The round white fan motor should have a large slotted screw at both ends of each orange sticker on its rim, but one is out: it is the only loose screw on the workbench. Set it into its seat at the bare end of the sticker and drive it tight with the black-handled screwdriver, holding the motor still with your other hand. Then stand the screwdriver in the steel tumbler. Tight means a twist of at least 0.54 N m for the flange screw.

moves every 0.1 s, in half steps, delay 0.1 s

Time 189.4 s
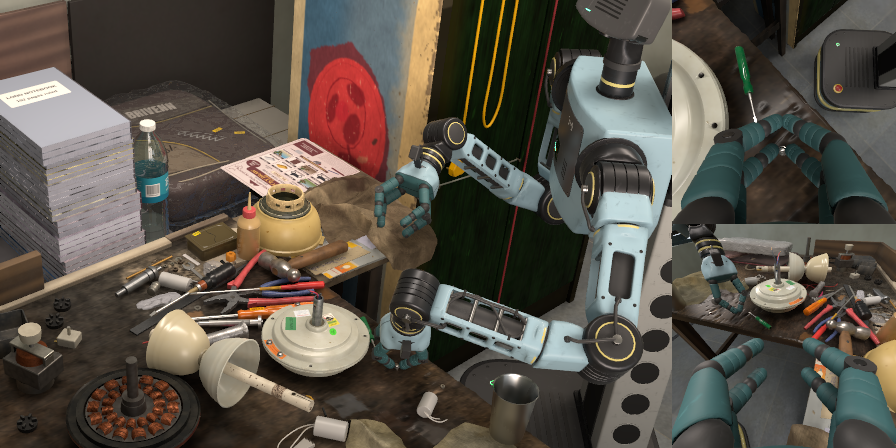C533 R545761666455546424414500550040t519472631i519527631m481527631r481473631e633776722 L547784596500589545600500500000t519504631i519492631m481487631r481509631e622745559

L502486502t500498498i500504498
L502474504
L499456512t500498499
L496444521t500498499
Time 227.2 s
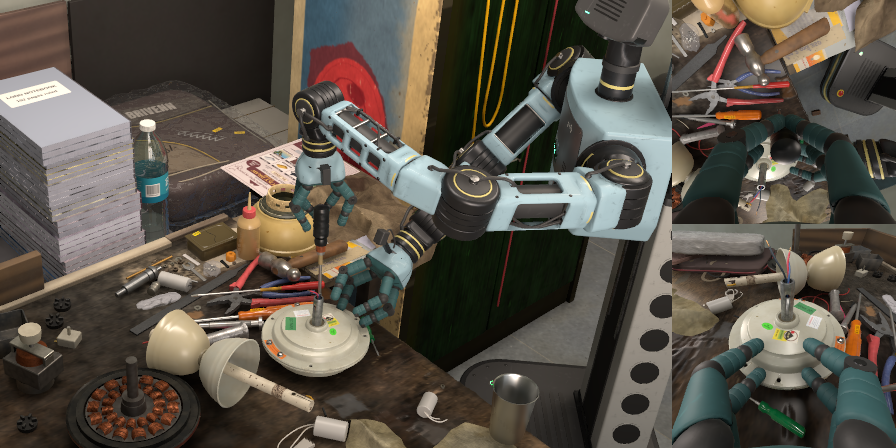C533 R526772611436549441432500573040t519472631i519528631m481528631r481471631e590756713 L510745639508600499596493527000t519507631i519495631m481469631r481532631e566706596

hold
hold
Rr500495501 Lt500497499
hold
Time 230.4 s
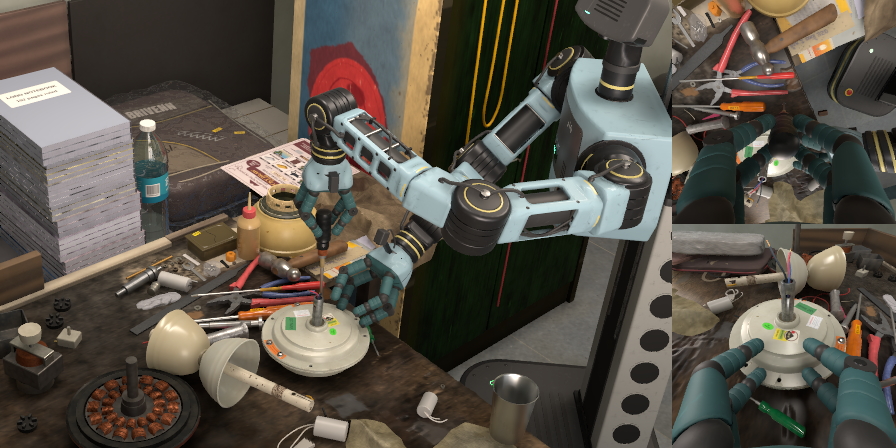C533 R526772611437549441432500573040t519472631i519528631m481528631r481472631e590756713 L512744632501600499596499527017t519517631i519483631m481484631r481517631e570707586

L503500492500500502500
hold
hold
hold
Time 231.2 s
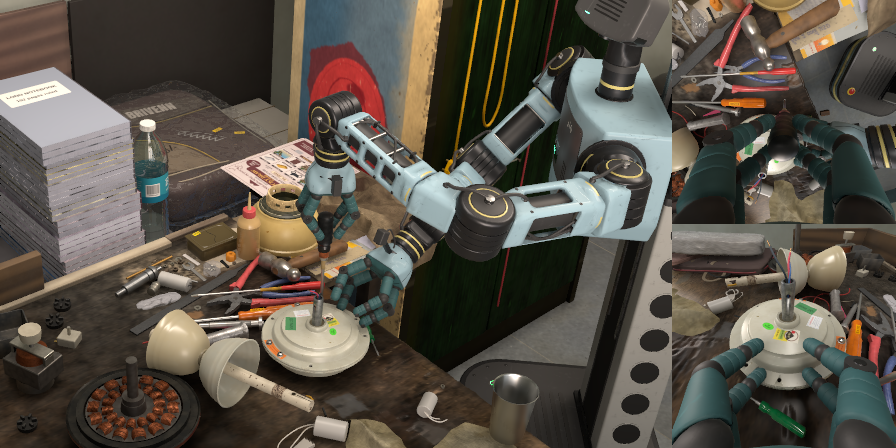C533 R526772610437549440432500573040t519472631i519528631m481528631r481472631e590756713 L512744631500600499596501527013t519514631i519485631m481486631r481515631e570708585

Lt500495500i500504500m500505500r500496500
Lt500495500i500504500m500505500r500496500
Lt500495500i500504500m500505500r500496500
Rm500500501r500496500 Lt500501500i500499500m500499500r500498500
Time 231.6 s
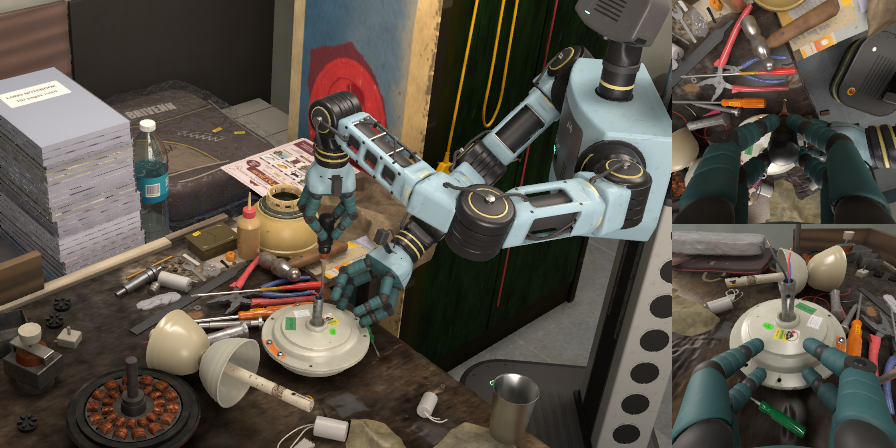C533 R526772610437549440432500573040t519472631i519528631m481528631r481472631e590756713 L512744631500600499596501527004t519509631i519488631m481491631r481511631e570708585

Lt500487493i500520490m500520489r500481490
L500500500t500476484i500536475m500535474r500465475
Lt500469478i500543463m500542462r500459463
Lt499472479i500539465r500461465
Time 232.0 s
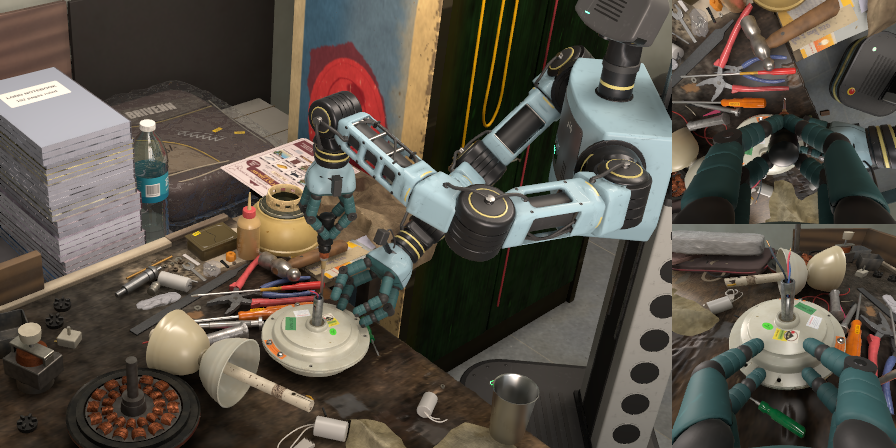C533 R526772611436549441432500573040t519472631i519528631m481528631r481471631e590756713 L512744631500600499596500527000t519504629i519494629m481496629r481506629e570708585

Lt499473480m500539464
Rr500497501 Lt499500502i500500502m500500502r500500502
hold
Rm500501500 Li500501502
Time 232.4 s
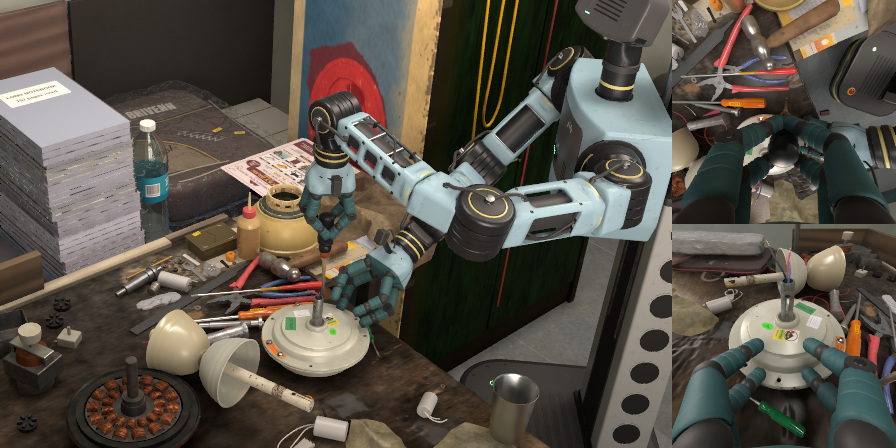C533 R526772611436549441432500573040t519472631i519528631m481528631r481471631e590756713 L512744631500600499596500527000t519505630i519493630m481495630r481507630e570708585

Lt499497499i500505498m500506497r500495498
Rr500497501 Lt499483491i500525485m500526484r500475485
Lt499473481i500539468m500540467r500461469
Lt499469476i500543460m500543459r500457460
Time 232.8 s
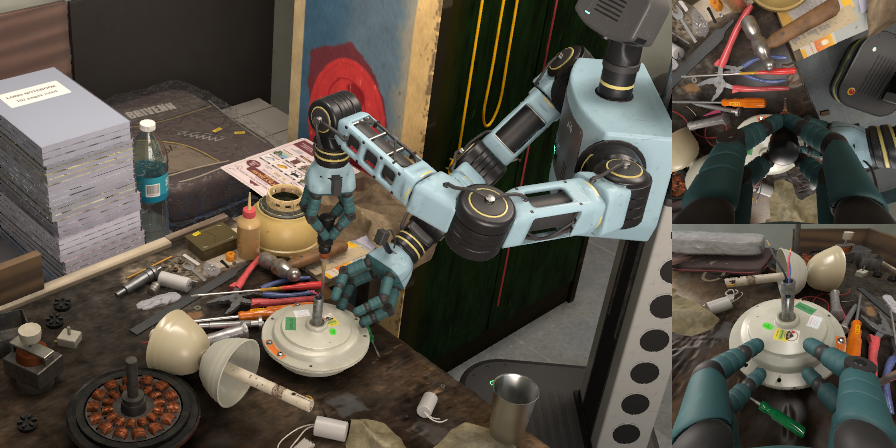C533 R526772610437549441432500573040t519472631i519528631m481528631r481472631e590756713 L512744631500600499596500527000t519504631i519494631m481495631r481506630e570708585

L502496500
L502486500500498502500t499471478r500458461
L504472502500496502500
Rm500499500 L506452501500494502500
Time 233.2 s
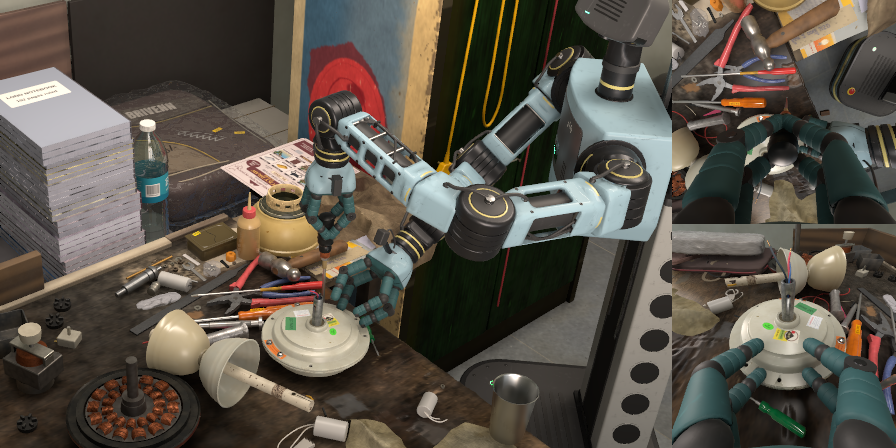C533 R526772610437549441432500573040t519472631i519528631m481528631r481472631e590756713 L512743631499600500596501528000t519503629i519494631m481496631r481505630e570707585

L506438499500490502500e500460504
L505428493498486504500e506448499
L502426484498482504500e508440499
L499428472498478502500e514444496
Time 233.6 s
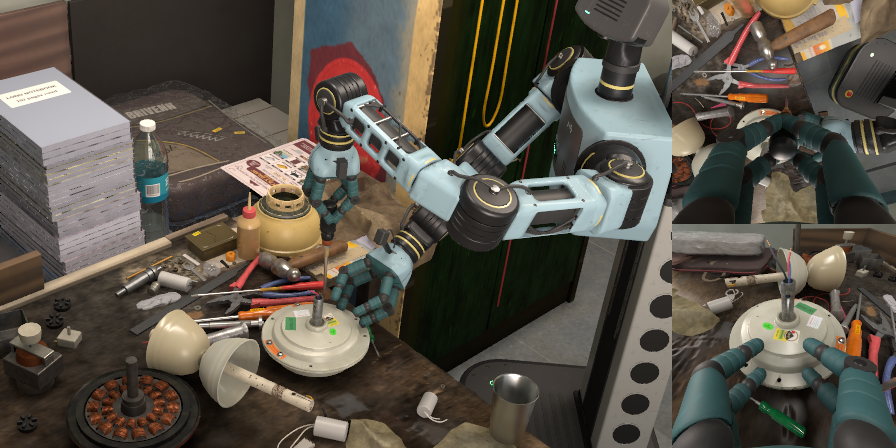C533 R526772611437549440432500573040t519472631i519528631m481528631r481472631e590755713 L513732630497600499594503534000t519503629i519494631m481496631r481505630e571699584

L494432462500476500500e516448496
L491438457500474500500e514452498
L491446459500476500500e512458501
L493458469500480500500e510466503
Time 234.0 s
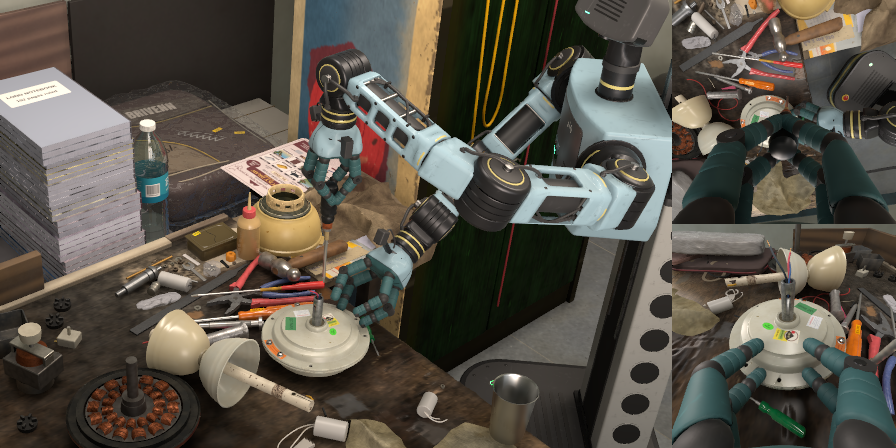C533 R526772611437549440432500573040t519472631i519528631m481528631r481472631e590756713 L512721624497600499588503547000t519503629i519494631m481496631r481505630e574690584

L496472478500486500500e508480501
Rr500497501 Le504488502
L500494496
hold
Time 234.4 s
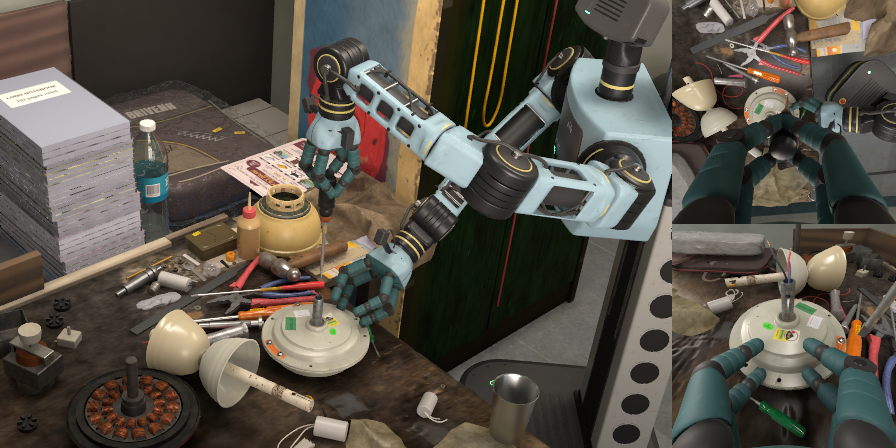C533 R526772611437549440432500573040t519472631i519528631m481528631r481472631e590756713 L511716620497600499584503554000t519503629i519494631m481496631r481505630e575687584

hold
hold
Rr500498500
Ri500518500
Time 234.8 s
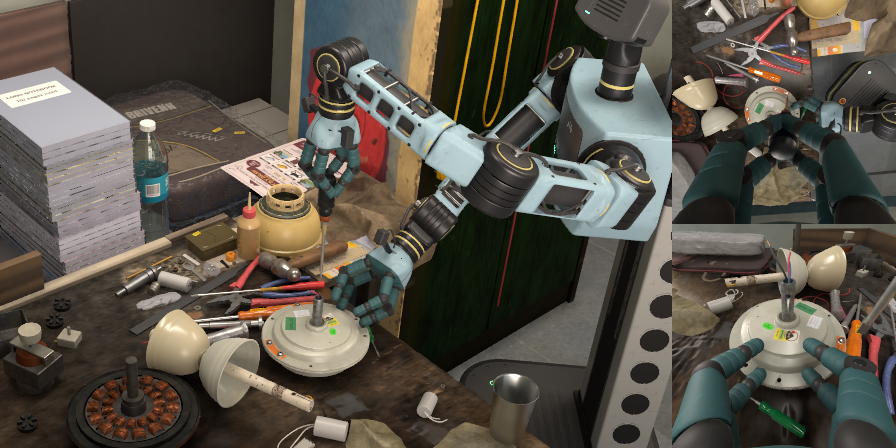C533 R526772611437549440432500573040t519472631i519528631m481528631r481472631e590756713 L511716620497600499584503554000t519503629i519494631m481496631r481505630e575687584

Ri500521500
Ri500521500
Ri500519498
Ri500515498
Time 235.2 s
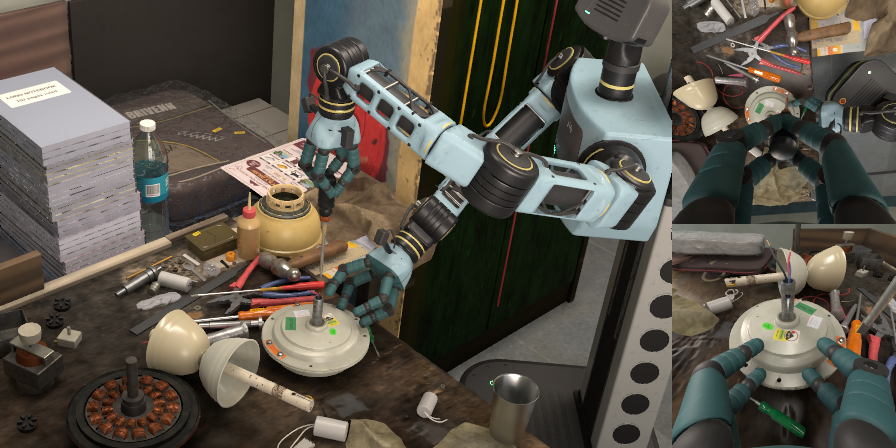C533 R526772610436549441432500573059t519472631i519547632m481528631r481472631e590755713 L511716620497600499584503554000t519503629i519494631m481496631r481505630e575687584

Ri500513498
Ri500510499
Ri500508499
Ri500508498
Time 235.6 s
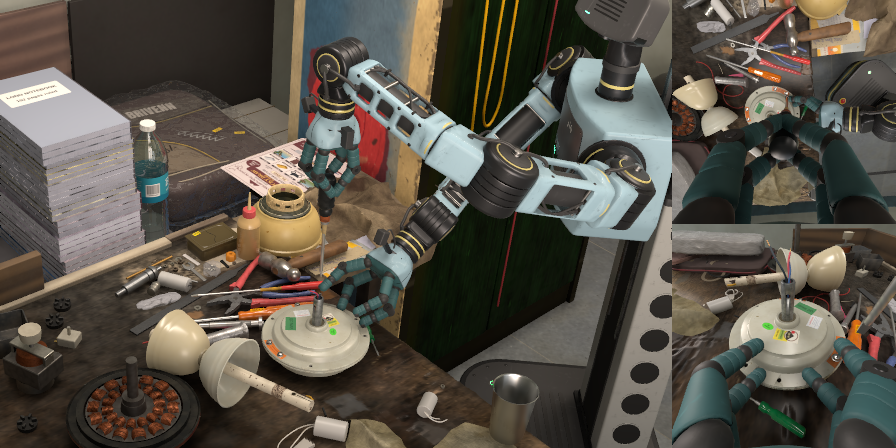C533 R526772610436549441432500573075t519472631i519562630m481528631r481472631e590755713 L511716620497600499584503554000t519503629i519494631m481496631r481505630e575687584

hold
hold
hold
hold
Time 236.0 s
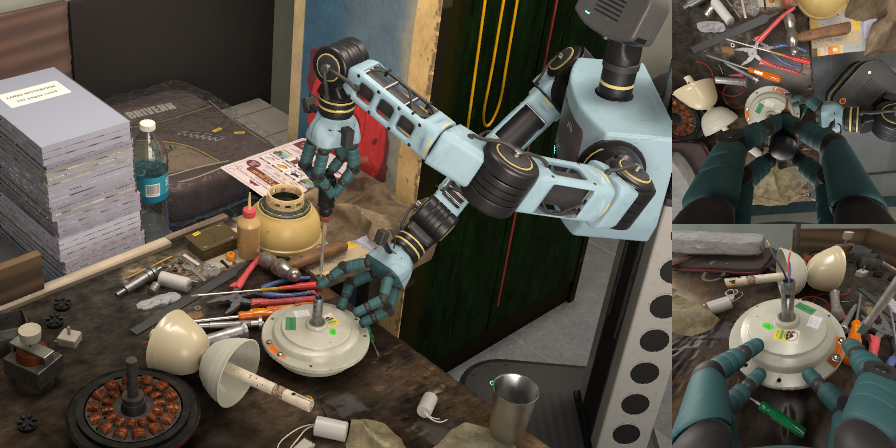C533 R526772610436549441432500573080t519472631i519568628m481528631r481472631e590755713 L511716620497600499584503554000t519503629i519494631m481496631r481505630e575687584

hold
hold
hold
hold
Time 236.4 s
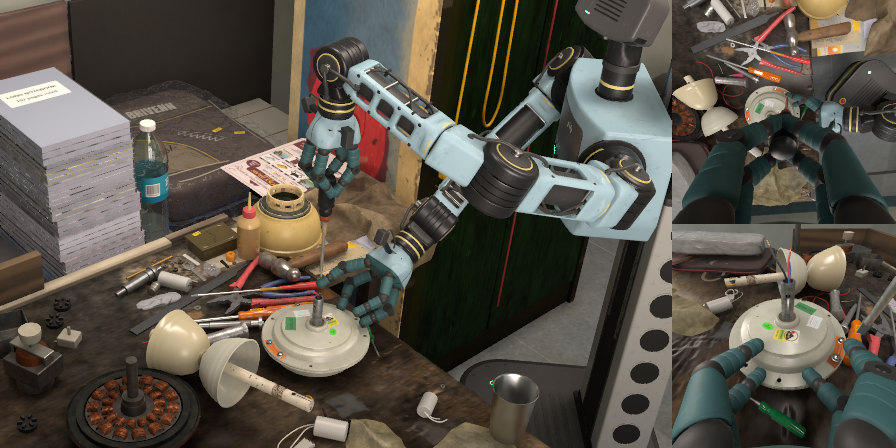C533 R526772610436549441432500573081t519472631i519569628m481528631r481472631e590755713 L511716620497600499584503554000t519503629i519494631m481496631r481505630e575687584

hold
hold
hold
hold
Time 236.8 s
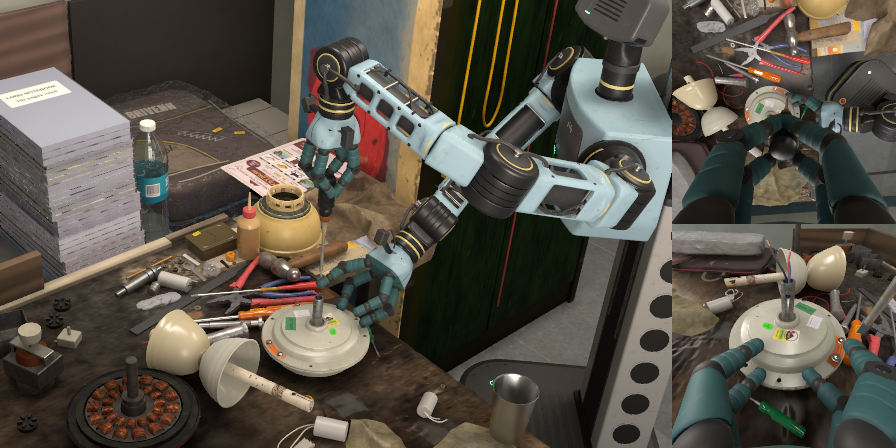C533 R526772610436549441432500573081t519472631i519569628m481528631r481472631e590755713 L511716620497600499584503554000t519503629i519494631m481496631r481505630e575687584

hold
hold
hold
hold
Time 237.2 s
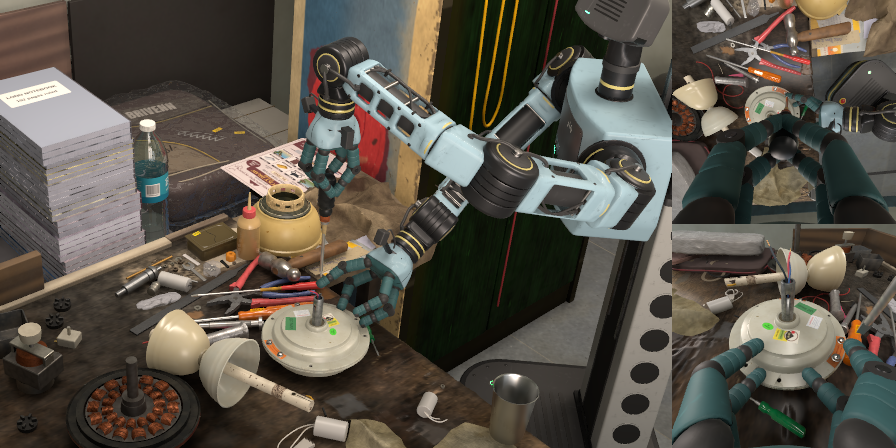C533 R526772610436549441432500573081t519472631i519569628m481528631r481472631e590755713 L511716620497600499584503554000t519503629i519494631m481496631r481505630e575687584

hold
hold
hold
hold
